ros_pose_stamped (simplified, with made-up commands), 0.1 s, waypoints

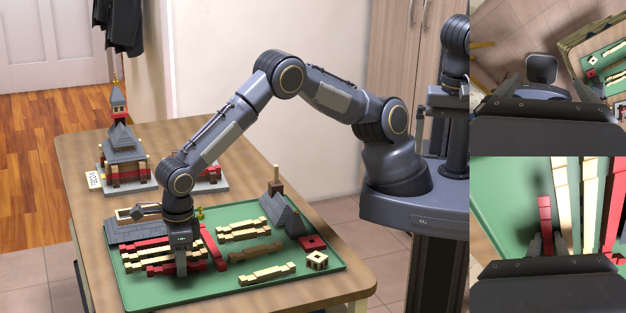R 450 -596 16, 0 0 -100, -90 -43 0, 26. L 373 -57 319, 0 0 -100, 0 -100 0, 110. Base. Camera 1584 -170 838, -88 -23 -42, -25 97 -1
right_pose: {position: {x: 0.4497, y: -0.5964, z: 0.0160}, orientation: {x: -0.847, y: 0.532, z: -0.001, w: 0.001}}
right_gripper: {position: 0.0260}
left_pose: {position: {x: 0.3729, y: -0.0573, z: 0.3193}, orientation: {x: -1.000, y: 0.000, z: 0.001, w: 0.001}}
left_gripper: {position: 0.1100}
base: {forward: 0.0000, left: 0.0000, turn_left: 0.000}

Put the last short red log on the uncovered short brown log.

right_pose: {position: {x: 0.4495, y: -0.5964, z: 0.0150}, orientation: {x: -0.844, y: 0.536, z: 0.002, w: 0.001}}
right_gripper: {position: 0.0080}
left_pose: {position: {x: 0.3733, y: -0.0576, z: 0.3197}, orientation: {x: -1.000, y: 0.000, z: 0.000, w: 0.000}}
base: {forward: -0.0001, left: -0.0002, turn_left: 0.000}
